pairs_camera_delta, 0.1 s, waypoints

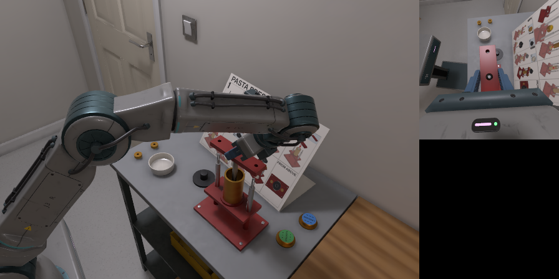R 67 28 744, -44 32 84, 72 -44 54, 40. Camera 1641, 2 -76 -65

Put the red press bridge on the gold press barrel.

position x=-1 y=+25 z=+20 rotation rx=+0.5 ry=+0.0 rz=+0.0 grip=-13
